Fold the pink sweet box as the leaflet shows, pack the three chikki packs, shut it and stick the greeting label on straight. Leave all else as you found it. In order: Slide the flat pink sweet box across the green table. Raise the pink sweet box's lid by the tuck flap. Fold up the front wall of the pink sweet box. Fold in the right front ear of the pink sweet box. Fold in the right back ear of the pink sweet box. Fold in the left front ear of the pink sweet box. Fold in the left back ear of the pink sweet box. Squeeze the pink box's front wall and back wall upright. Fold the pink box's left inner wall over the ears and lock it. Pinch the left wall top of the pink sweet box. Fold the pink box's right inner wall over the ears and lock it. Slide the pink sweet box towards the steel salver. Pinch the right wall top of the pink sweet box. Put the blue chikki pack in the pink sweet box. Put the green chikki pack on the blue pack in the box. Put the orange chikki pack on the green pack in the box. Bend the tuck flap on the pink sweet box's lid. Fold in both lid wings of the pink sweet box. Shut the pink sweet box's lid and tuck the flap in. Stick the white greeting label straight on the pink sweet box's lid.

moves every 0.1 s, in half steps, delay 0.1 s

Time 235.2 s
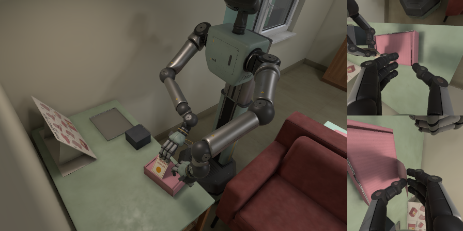C541 R504724425448558437464418455000t500495643i523511646m500509645r477511646e502674544 L524720396480589542563544436030t500525645i523477646m500477646r477477646e593629412

R514518519 L493502510
R514520519 L493502512
R512522518 L493500512
R513524516 L493500512
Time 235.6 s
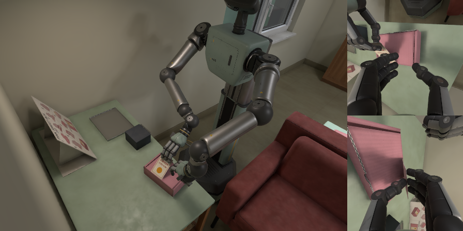C541 R507728428448558437464418455000t500495643i523511646m500509645r477511646e502675546 L522721397480589542563544436030t500525645i523477646m500477646r477477646e592630412

R510522513 L491502511
R508520512 L491502511
R506520511 L493500510500498500500
R507520509 L493500510
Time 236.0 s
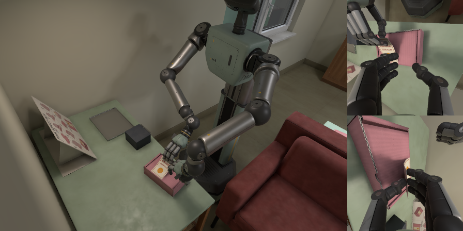C541 R509734430448558437464418455000t500495643i523511646m500509645r477511646e503676546 L520722399480589542563544436030t500525645i523477646m500477646r477477646e591630413

R506516507 L493502510
R506514507 L493502510
R502508505 L496500509
hold
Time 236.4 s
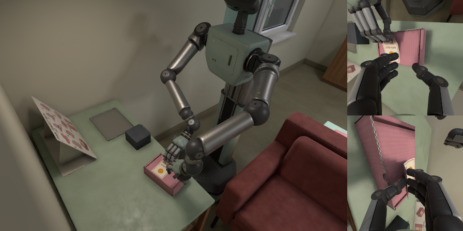C541 R510738431448558437464418455000t500495643i523511646m500509645r477511646e504677546 L518723400480589542564545437030t500525645i523477646m500477646r477477646e590631413

hold
hold
L478508525
L453516548
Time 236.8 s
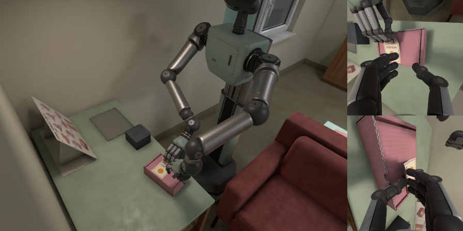C541 R510738431448558437464418455000t500495643i523511646m500509645r477511646e504677546 L518723400480589542563544437030t500525645i523477646m500477646r477477646e590631413

L442520560
L441518555
L444520554
L447520553
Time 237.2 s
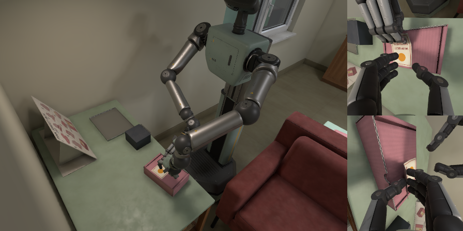C541 R510738431448558437464418455000t500495643i523511646m500509645r477511646e504677546 L506727411480589542564544437030t500525645i523477646m500477646r477477646e581635418

L458522543
L471528533
L485528520
L494524508
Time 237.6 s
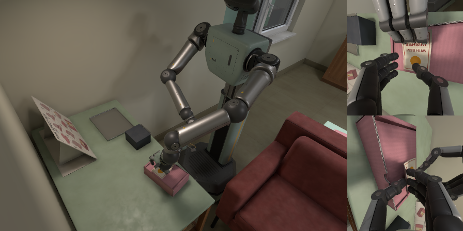C541 R510738431448558437464418455000t500495643i523511646m500509645r477511646e504677546 L497733419480589542564544437030t500525645i523477646m500477646r477477646e572639424

L503514503
L504502502498500499500
L503496503
hold
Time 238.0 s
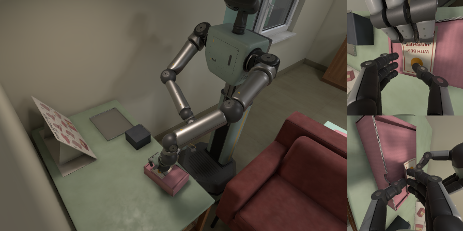C541 R510738431448558437464418455000t500495643i523511646m500509645r477511646e504677546 L496737420480589542564544437030t500525645i523477646m500477646r477477646e570641426

hold
L502500505
L502504505
L502504505
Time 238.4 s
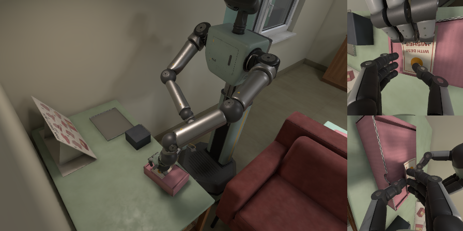C541 R510738431448558437464418455000t500495643i523511646m500509645r477511646e504677546 L496737420480589541564544437030t500525645i523477646m500477646r477477646e570641426

L503504503
hold
Lt500501500
hold
